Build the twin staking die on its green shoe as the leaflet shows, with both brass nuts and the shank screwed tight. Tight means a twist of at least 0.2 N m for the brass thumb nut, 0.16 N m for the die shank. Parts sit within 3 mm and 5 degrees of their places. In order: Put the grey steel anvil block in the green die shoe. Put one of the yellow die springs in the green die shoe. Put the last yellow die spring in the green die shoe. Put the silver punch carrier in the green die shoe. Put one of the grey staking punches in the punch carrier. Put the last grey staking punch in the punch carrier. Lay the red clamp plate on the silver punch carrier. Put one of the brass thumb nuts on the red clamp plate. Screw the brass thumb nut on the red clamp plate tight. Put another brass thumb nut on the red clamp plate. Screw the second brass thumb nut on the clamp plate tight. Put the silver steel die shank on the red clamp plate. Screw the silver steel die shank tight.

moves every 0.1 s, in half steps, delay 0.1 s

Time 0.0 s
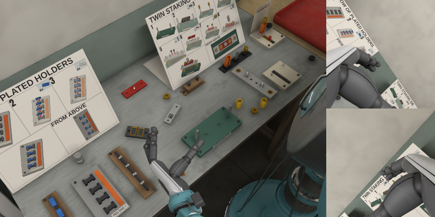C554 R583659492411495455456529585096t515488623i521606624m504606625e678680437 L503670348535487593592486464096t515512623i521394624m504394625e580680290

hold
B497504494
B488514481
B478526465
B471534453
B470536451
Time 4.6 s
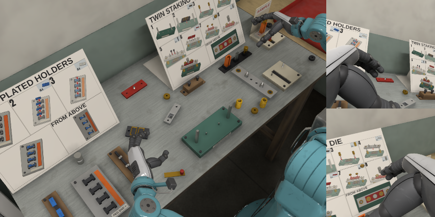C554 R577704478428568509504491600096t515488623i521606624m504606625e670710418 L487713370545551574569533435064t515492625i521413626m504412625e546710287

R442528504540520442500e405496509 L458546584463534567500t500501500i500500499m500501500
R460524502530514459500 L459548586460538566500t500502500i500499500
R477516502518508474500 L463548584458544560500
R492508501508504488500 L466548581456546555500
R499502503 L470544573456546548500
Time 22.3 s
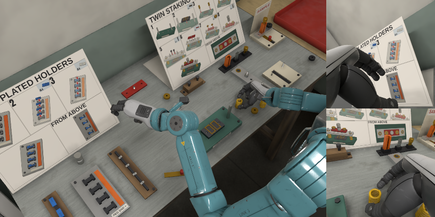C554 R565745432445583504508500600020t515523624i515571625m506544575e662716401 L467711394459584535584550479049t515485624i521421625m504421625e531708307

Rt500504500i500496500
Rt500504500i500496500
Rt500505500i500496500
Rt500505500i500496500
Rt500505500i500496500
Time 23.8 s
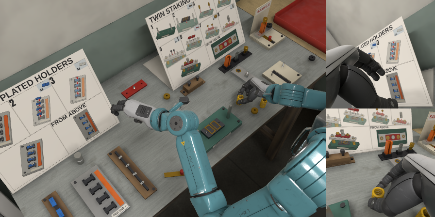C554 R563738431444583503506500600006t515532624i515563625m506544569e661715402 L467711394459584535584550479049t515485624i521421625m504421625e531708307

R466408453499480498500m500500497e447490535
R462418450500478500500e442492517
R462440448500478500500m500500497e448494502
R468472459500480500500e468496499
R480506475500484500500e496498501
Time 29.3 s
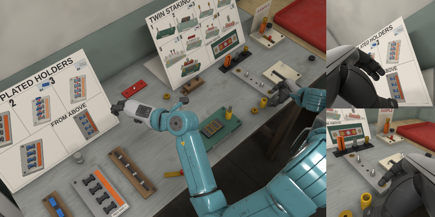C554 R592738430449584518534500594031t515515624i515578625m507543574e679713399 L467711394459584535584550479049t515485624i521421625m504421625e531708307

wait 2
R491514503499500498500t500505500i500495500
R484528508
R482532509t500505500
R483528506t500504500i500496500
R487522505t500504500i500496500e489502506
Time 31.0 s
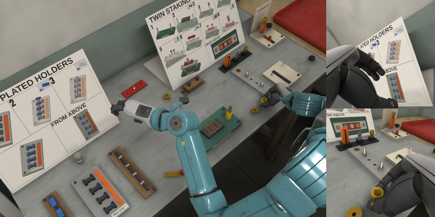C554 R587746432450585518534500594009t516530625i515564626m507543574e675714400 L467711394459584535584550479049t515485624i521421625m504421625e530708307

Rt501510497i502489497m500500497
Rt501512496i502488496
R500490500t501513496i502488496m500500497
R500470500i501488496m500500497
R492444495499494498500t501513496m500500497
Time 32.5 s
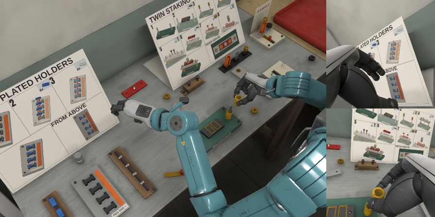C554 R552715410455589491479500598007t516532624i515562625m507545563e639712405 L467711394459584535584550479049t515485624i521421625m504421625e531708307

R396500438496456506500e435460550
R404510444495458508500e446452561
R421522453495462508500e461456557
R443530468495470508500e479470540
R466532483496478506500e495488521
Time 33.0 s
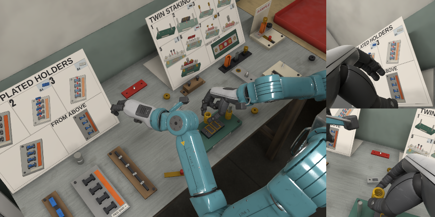C554 R527716394459587472444500583007t516532624i515562625m507545563e623702416 L467711394458584535584550479049t515485624i521421625m504421625e531708307

R485526493497488503500e505498507
R495514498e507502502
R500506500
R500502500499500503500
hold
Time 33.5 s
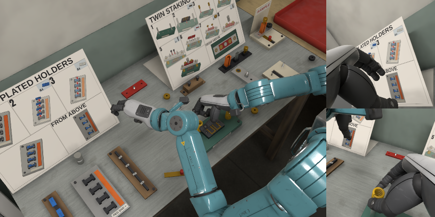C554 R522721391460585466435500576007t516532624i515562625m507545563e622700418 L467711394459584535584550479049t515485624i521421625m504421625e531708307

hold
R500502500499500498500
R498504501
R498506501
R500508500
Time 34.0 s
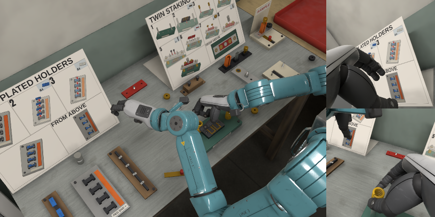C554 R522721391460585465435501576007t516532624i515562625m507545563e622700418 L467711394459584535584550479049t515485624i521421625m504421625e531708307

R500514500
R500518500502500499500
R500522500
R502524499
R500530500
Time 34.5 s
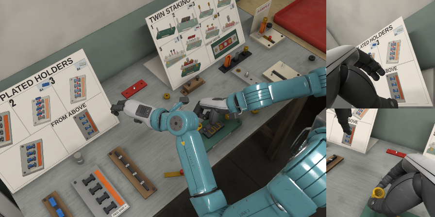C554 R522725391461585466435500576007t516532624i515562625m507545563e623701417 L467711394459584535584550479049t515485624i521421625m504421625e531708307

R500534500
R502536499
R502538499
R502536499e506504498
R502532499
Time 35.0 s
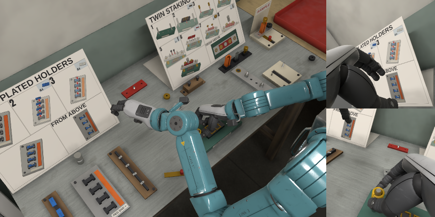C554 R522734391461585466435500576007t516532624i515563625m507545563e625704415 L467711394459584535584550479049t515485624i521421625m504421625e531708307

R500526500
R500520500
hold
R502502499
hold
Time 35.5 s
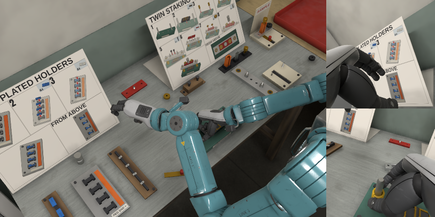C554 R522740391461585466435500576006t516532624i515563625m507545563e626704415 L467711394459584535584550479049t515485624i521421625m504421625e531708307

hold
Rt500506498i501493498
R500502500t500499500i500499500
Ri500501500
Rt500499500i500502500
Rt500499500i500502500
Rt500497500i500503500
Rt500494500i500505500m500499504
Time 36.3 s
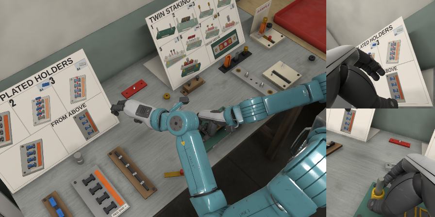C554 R522740391461585466435500576010t516530624i515566625m507545563e626704414 L467711394459584535584550479049t515485624i521421625m504421625e531708307

R503492501i500504500m500498507
R507474506m499499509
R508458510
R508454510m500501504
R507462506m500500502
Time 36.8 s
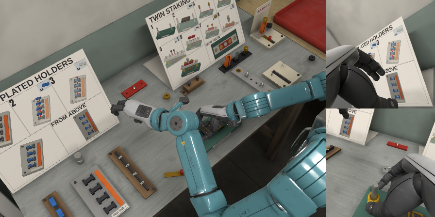C554 R524734392460585466435500576017t516524624i515570625m506543572e627704416 L467711394459584535584550479049t515485624i521421625m504421625e531708307

Rm500500502
hold
R500500500
hold
Rt499499500
Rt499496501i500505501m500500504
Rt499486502i500515502m499504520
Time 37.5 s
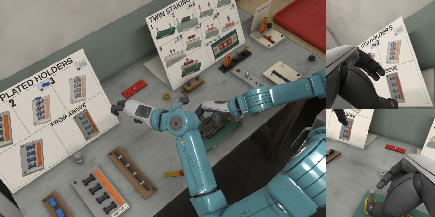C554 R524731393461585466435500576018t515524624i515570625m506543574e627703417 L467711394459584535584550479049t515485624i521421625m504421625e531708307

Rt500474501i503525501m498525542
Rt500470499i503528498m497549546
Rt501476497i504520497m498558531
Ri504512497m500537510
Rm501521500
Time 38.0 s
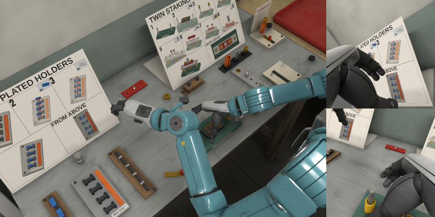C554 R524731393461585466435500576092t515491624i519603625m503594626e627703417 L467711394459584535584550479049t515485624i521421625m504421625e531708307

hold
hold
hold
hold
Re506514476
Re511524455
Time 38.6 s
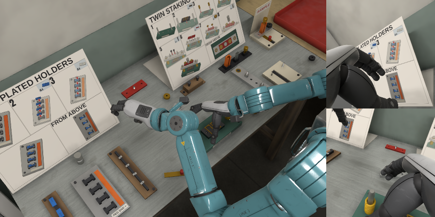C554 R524731393461585466435500576096t516488623i521606624m504606625e627703417 L467711394459584535584550479049t515485624i521421625m504421625e531708307

Re511526445
R501490502503498501500t500509501i500490501m500495500e507518461
R504472505505494502500t500510501m500489500e500500504
R514452516514486503500i500491501m500487500e505484547
R537440542529476509500t499507500i500494500m500494500e528480577
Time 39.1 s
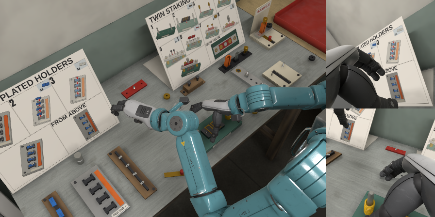C554 R525728393461586467434499575090t516494624i521598625m504601625e629708410 L467711394459584535584550479049t515485624i521421625m504421625e531708307

R560444563546466515500t499503500i500497500m500499500e562480592
R576462578565460521500t500508501i500494501m500499500e601484588
R586482588576458521500t500501500i500499500m500498500e626476586
R589502591577456518500e634458585
R588514593571454508500t500498500e626432588
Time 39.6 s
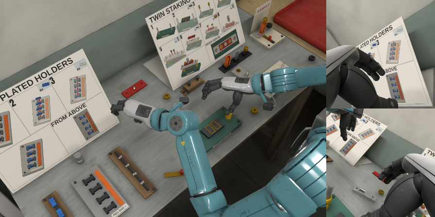C554 R540717411454589496419460542074t515503625i521591625m504594625e648702431 L467711394459584535584550479049t515485624i521421625m504421625e531708307

R586522594559452491500i500501500e606400591
R578524590541452478500
R563522577519458472500
R549520563505466468500
R542520555501468468500
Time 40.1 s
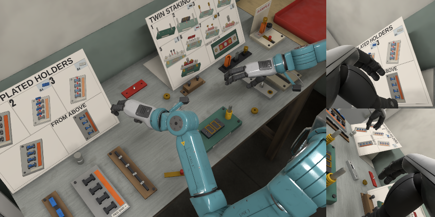C554 R561722435457589517410459484077t515501624i521592625m504593625e672677453 L467711394459584535584550479049t515485624i521421625m504421625e531708307

R534516545498474473500
R524512536497482480500
R517512522494484485500
R513510525497488486500e454422515
R514510533499492485500e477460506
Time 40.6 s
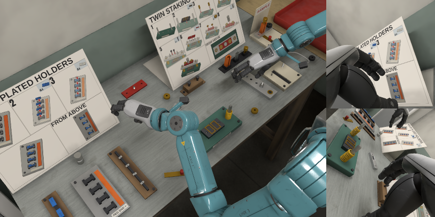C554 R570726444473596508409478464077t515501624i521592625m504593625e666651462 L467711394458584535584550479049t515485624i521421625m504421625e531708307

R516512526497490486500e500504500
R517512517495486487500
R515510518495484487500
R514510520495484487500
R521520528496478484500
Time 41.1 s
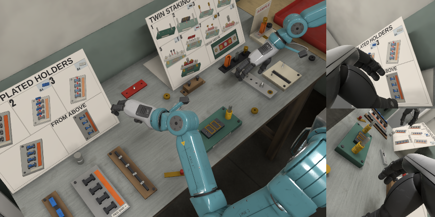C554 R574729451484599504411488455077t515501624i521592625m504593625e665650463 L467711394459584535584550479049t515485624i521421625m504421625e530708307

R536536544496466478500
R536544544497464480500
R524542530500472487500
R512530515502484493500
R504514505
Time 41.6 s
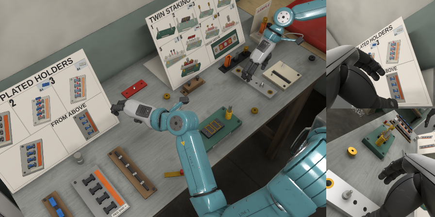C554 R582737460499600499424498434077t515501624i521592625m504593625e660658461 L467711394459584535584550479049t515485624i521421625m504421625e530708307

R500504500502498499500
hold
hold
hold
R503520503t500505500i500494500m500495500
